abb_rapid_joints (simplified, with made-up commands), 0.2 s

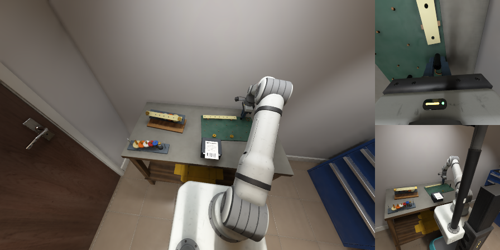R joints 15 58 70 0 52 -104, 713 -172 49, 0 0 -100, 100 -1 0, 15. Torso joints 520. Base. Head 8 51. Camera 0 160 746, 63 8 -77, 13 -99 0
MoveAbsJ [14.7,58.1,69.7,0.0,52.3,-104.0], v10, fine, tool0;
g_MoveTo 15.0;
Set_torso [519.6];
Set_base [0.0,0.0,0.0];
Set_head [7.6,50.7];

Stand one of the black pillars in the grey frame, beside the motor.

MoveAbsJ [14.6,56.4,70.8,0.0,52.9,-103.8], v40, fine, tool0;
g_MoveTo 0.0;
Set_base [0.0,0.1,0.0];
Set_head [7.5,50.7];
